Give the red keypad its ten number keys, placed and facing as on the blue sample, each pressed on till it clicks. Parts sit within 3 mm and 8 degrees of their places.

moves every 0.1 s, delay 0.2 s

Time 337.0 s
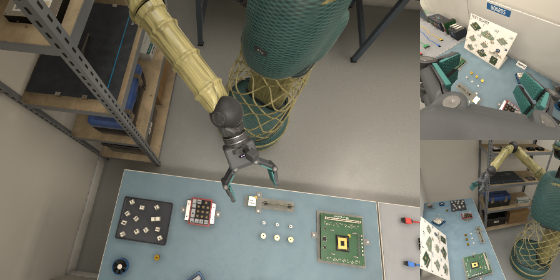C572 R524677272535553423406515468112e437620410

R400582480504519506500e497531480
R411572489503516507500e498528483
R423560496503514507500e497527486
R438547500503512506500e498522489
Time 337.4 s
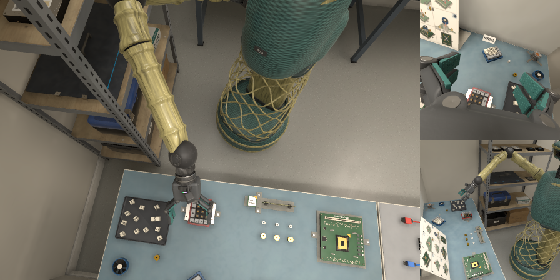C572 R473720253504562421401511503112e437633401

R453536502502509505500e499517491
R468524502501506504500e500511494
R483512502e500506497
R494503501
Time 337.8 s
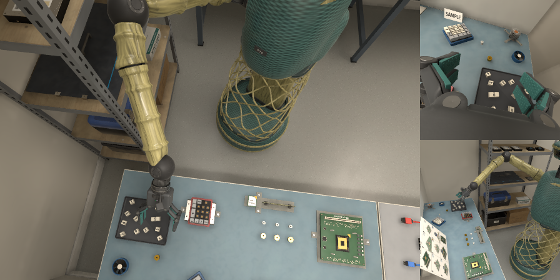C572 R445742251486564425402502520112e436643396

hold
hold
hold
R500517492500500500460
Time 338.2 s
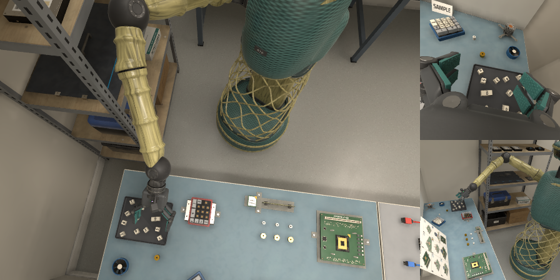C572 R440746252483564425402500522112e436645395

R500534485500501500460
R501539484500501500460
R501528488
R501513495
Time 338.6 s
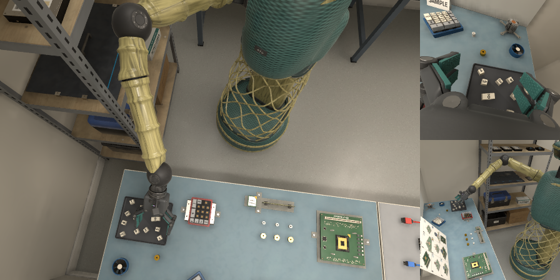C572 R440755248483565426403500523112e436651391

hold
R500500500500500500460
R500500500501500500460
R500500500500500500460
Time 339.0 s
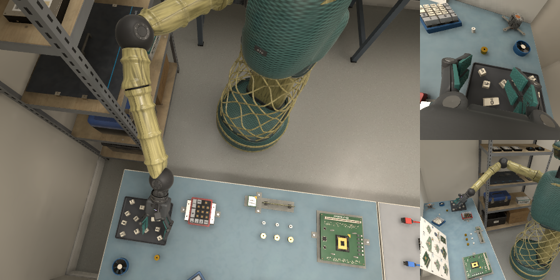C572 R440760245482564425403500523071e437658388

hold
hold
hold
hold
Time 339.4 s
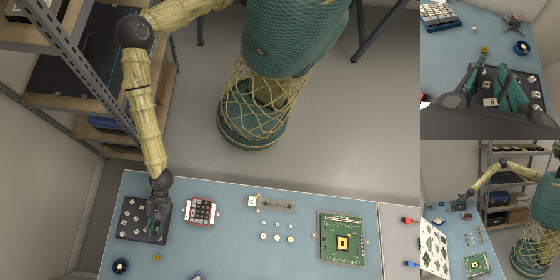C572 R440760245483564425403500523028e437659388

hold
hold
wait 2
R498506501
R496513501
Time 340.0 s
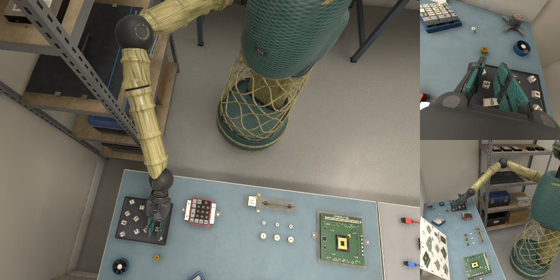C572 R440760245482564425403500523028e437658388

R497515501
R499511500
R500506500
R500502500500500501500
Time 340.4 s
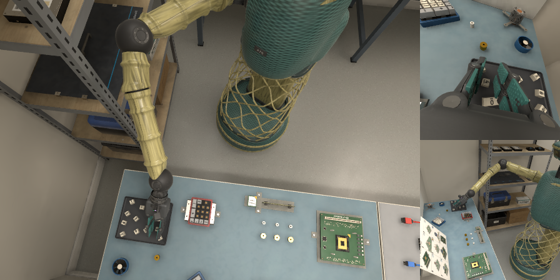C572 R439765245483564425403500523028e436662388

hold
hold
R500499500500500500472
hold
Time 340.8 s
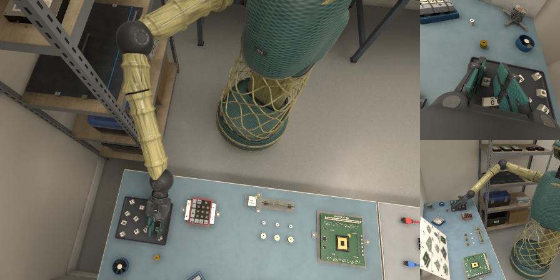C572 R439766245482564425403500523028e435664388

hold
hold
hold
R501500500
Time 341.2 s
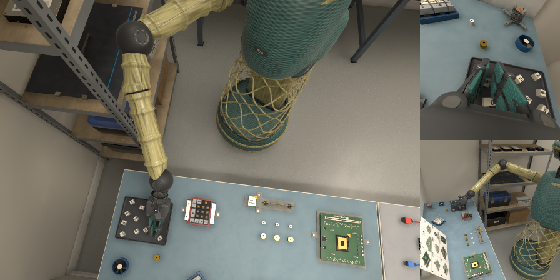C572 R439766245482564425403500523014e435664388

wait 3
R500494500
R501486500500499500500
R508478502501492500500
R517475504501483500500
R526477506500475499500
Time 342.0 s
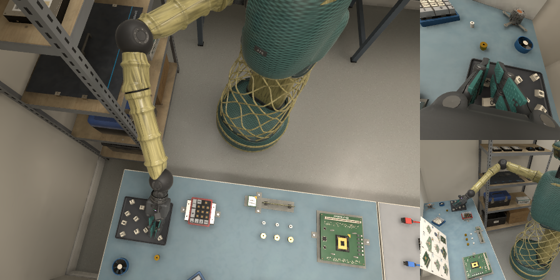C572 R439764245482564425403500522014e436661388

R531481506500469499500
R535484507500465500500e540460482
R538486508501462500500e534476483
R541490510501460500500e524493484
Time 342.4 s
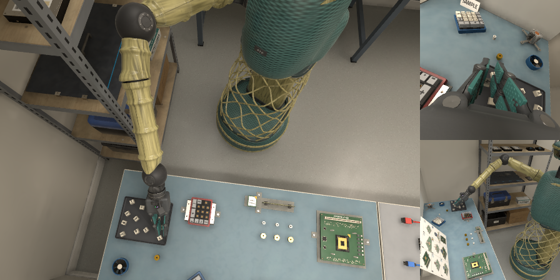C572 R447755247504564423400500495014e443645387

R540493511501460499500
R540496510501459499500
R541499510501459500500
R540503509500461500500
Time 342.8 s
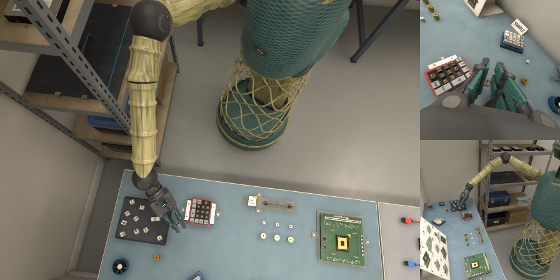C572 R465749252548564440422499437014e454640381

R537507509500463499500
R529512507501471499500
R519516504501481499500
R511513502500490499500
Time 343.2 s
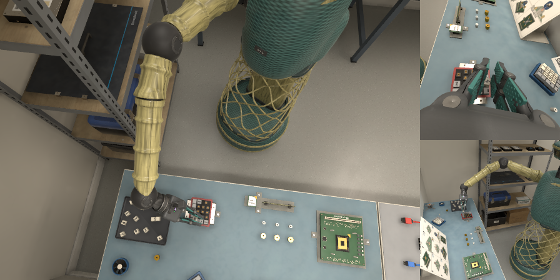C572 R481750256572565476468499405014e461652372

R504506501499496500500
hold
hold
hold
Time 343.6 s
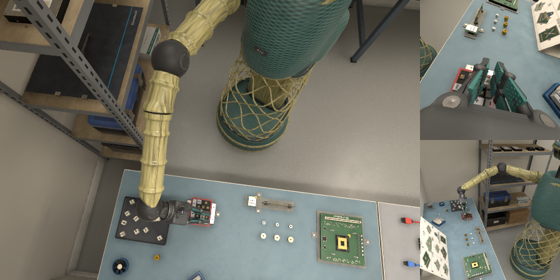C572 R486755258576564490486500401014e465661367

hold
hold
hold
hold
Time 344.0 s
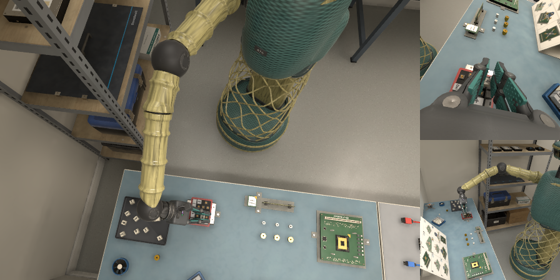C572 R487755257576565490486500401014e465661367

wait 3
R507502507
R513505514
R513505513
R508505508
R503506503
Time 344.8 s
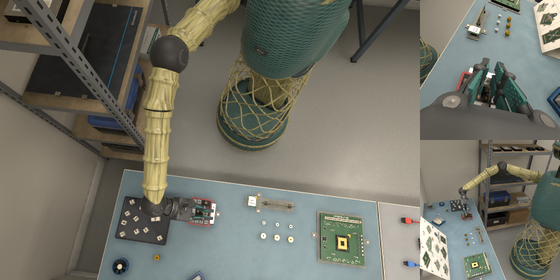C572 R490756261576564489486500401014e464657368

R500507501
R499506500
R500505500
R501505500
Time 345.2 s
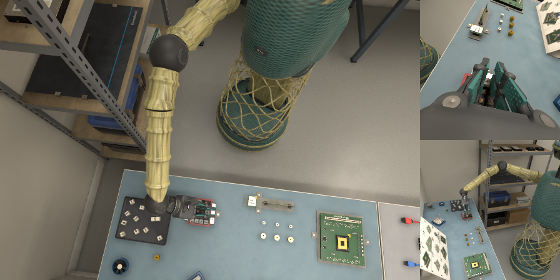C572 R491758262576564490486500401014e464657368

R501504500
R500505501
R501506501
R501509500
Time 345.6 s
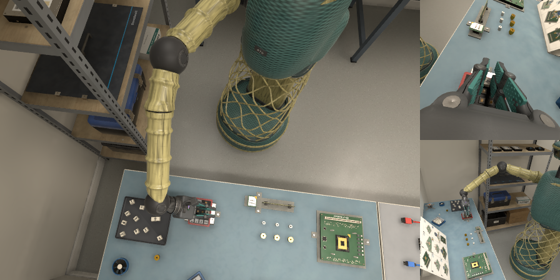C572 R491761262576565489486500401014e464658368

R501511500
hold
hold
R501505501
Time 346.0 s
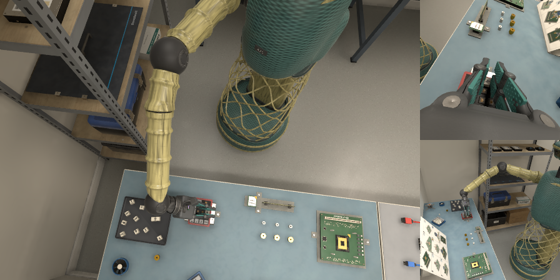C572 R491761262576564489486499401014e464659368

R501500501
R500499501
R500498501501500500510
R500498501501500500507
hold
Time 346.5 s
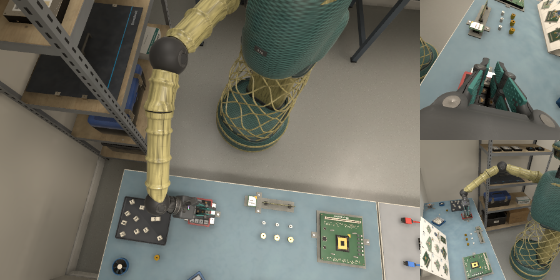C572 R491761262576565489486499401014e464659368

hold
hold
R501494500
R499487500500501500507
R491480501500504501500
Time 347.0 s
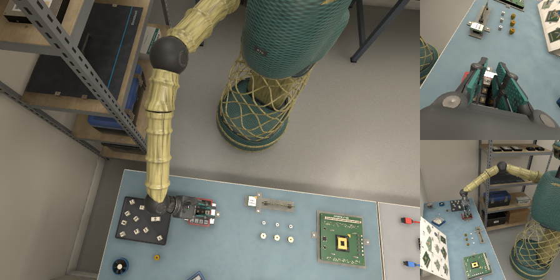C572 R491761263576565490486500401021e464658368

R480477502500510502500
R465481505500518502500
R452487506501525502500
R444493507501529503500
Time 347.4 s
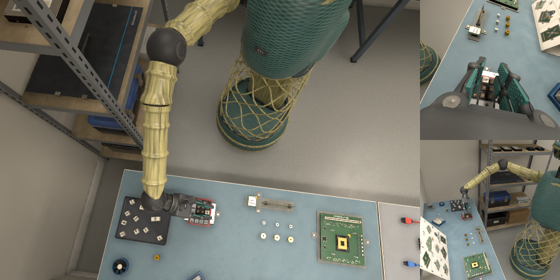C572 R487753263574566484479500402028e462651371

R444498507502529503500
R444504507502530503500
R445509506502529503500
R449515506502526502500
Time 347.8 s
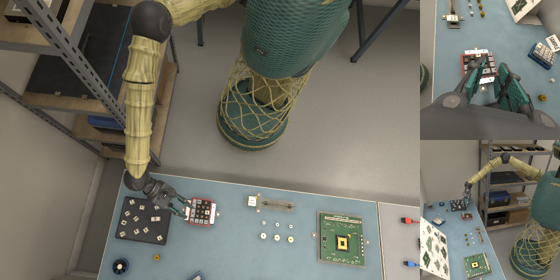C572 R468750265562568461447500415028e453639383

R457519505502523502500
R472520503502515502500
R486517501501508501500
R495510500
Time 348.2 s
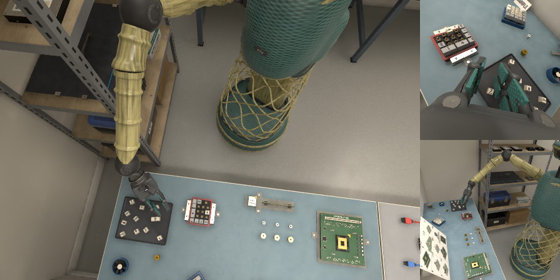C572 R443756267538571441416500446028e447636389

hold
R501500500
hold
hold
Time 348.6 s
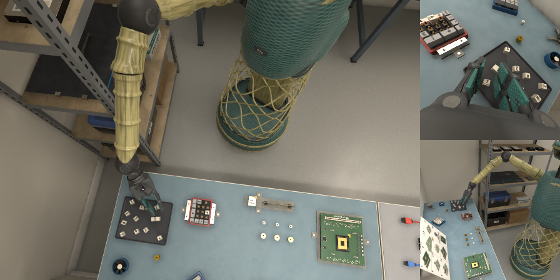C572 R439760268533572439412500453028e445639389

hold
hold
hold
hold
hold
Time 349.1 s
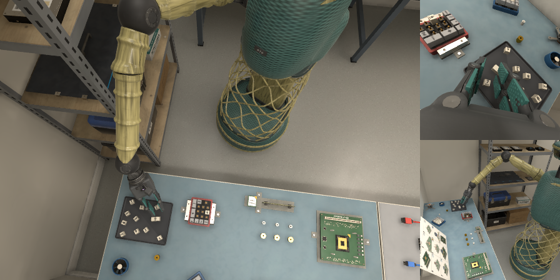C572 R439760268533572439412500452028e445639389

hold
R498506499
R497513497
R498515498
R499512499
R500505500
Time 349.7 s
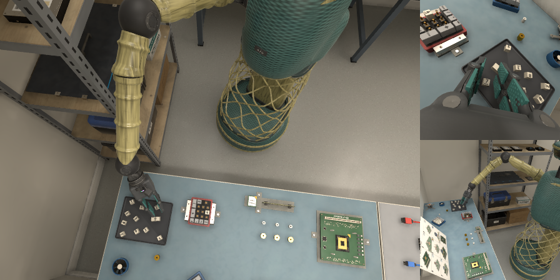C572 R438764267533572439412500452028e445641388

hold
R500500500
R500501500500500500472
hold
hold
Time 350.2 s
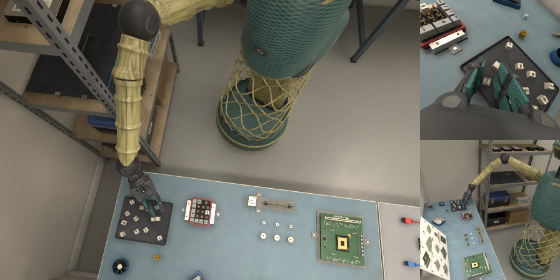C572 R438766267533572439412500452028e444644387

hold
hold
hold
R501493500
R502486500500501500500
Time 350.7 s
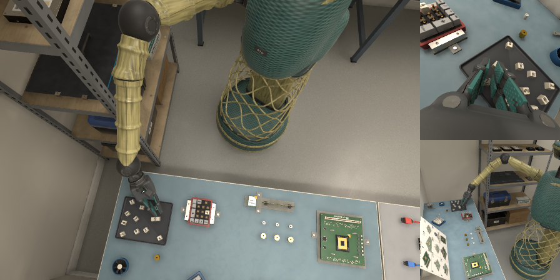C572 R438766267533572439412500452014e444644387

R508478499500503500500
R517474496500506500500
R532474492500511500500
R546476489501516500500
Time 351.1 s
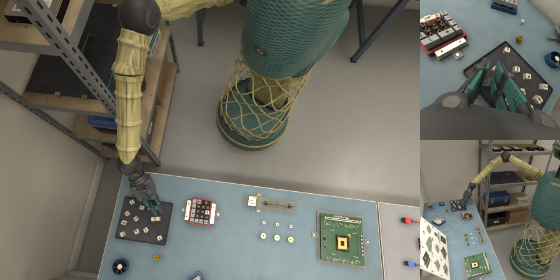C572 R440760266531572438411500455014e445640388

R554482488501518501500
R556487487500519501500
R556494487500520500500
R555498487500520500500
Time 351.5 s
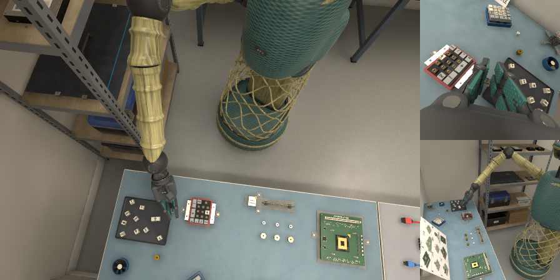C572 R457751262518572433403500474014e454627388

R553505488500518500500
R545511490499515500500
R530514492499510500500
R515515496499506500500
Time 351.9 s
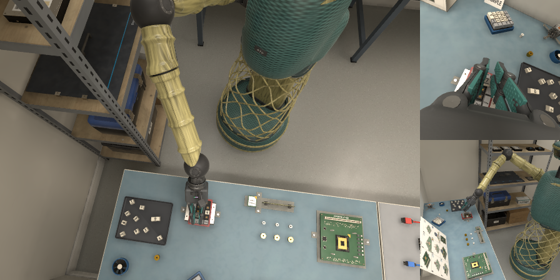C572 R484751257496573431400500505014e457630384

R505510499
hold
hold
hold
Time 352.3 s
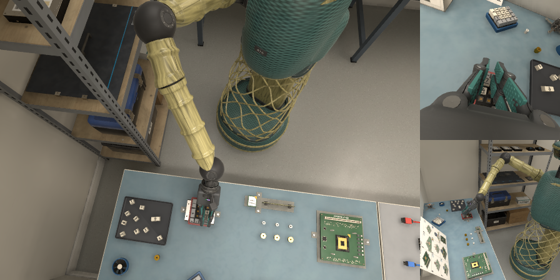C572 R489756256490572431401500514014e457639380

hold
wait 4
R501502500
R501505500
R500506500
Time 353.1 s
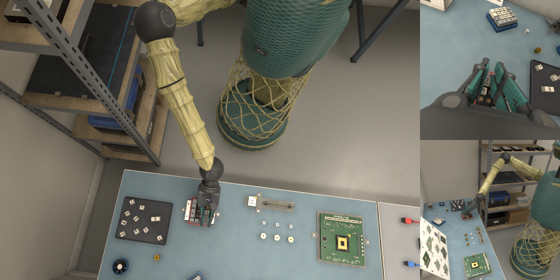C572 R490756256491572431401500513014e457639380

R500506500
R500506500
R501506501
R501505501
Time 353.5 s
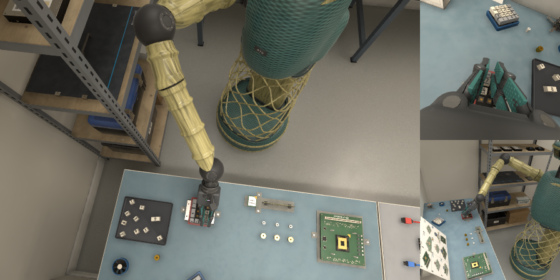C572 R490758256491572431401500513014e456641379

R500504500
R500505499
R500507499
R500509499
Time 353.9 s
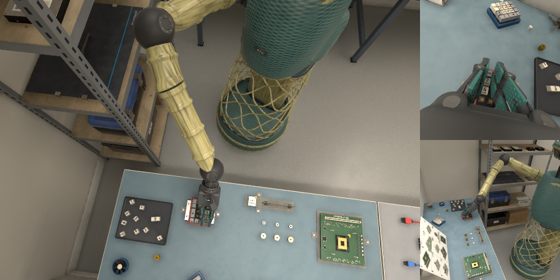C572 R490761256491572431401500513014e455643379

R500511499
R500511499
hold
hold
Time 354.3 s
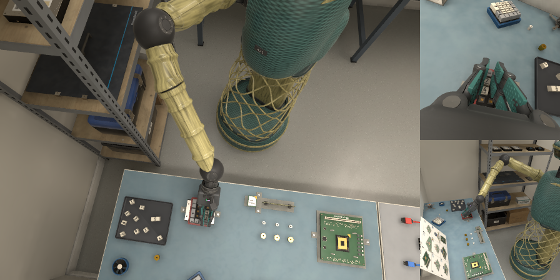C572 R490761256490572431401500513014e455644378

R500505499
R500500500
R500499500
R500499500500500500510
R500499500500500500507
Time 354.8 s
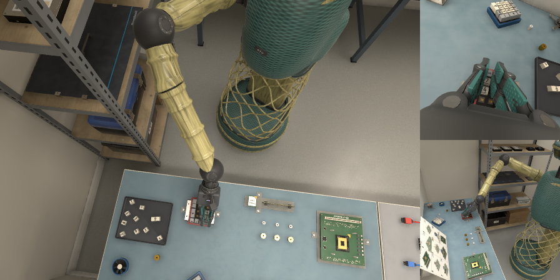C572 R490761256491572431401500513014e455643379

hold
hold
R501498500
R501493500
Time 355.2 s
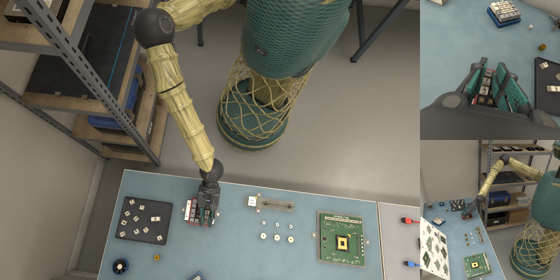C572 R490761256491572431401500513021e455643379

R498486500500501500507
R488479496499507500500e507484503
R475476491498514500500
R457480483498524501500
